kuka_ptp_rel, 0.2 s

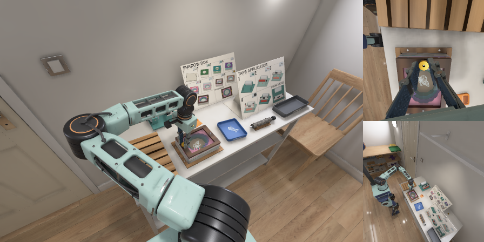R joints -35 85 -83 116 -91 -83 173, 428 -153 95, -1 2 -100, 96 28 0, 24. Torso joints 427. Base. Head -29 46. Camera -10 98 764, 61 -34 -72, -48 -88 0

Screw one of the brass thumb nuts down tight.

PTP_REL {A1 -0.13, A2 0.02, A3 0.02, A4 0.02, A5 0.02, A6 0.04, A7 0.11}
GRIP(12.2)
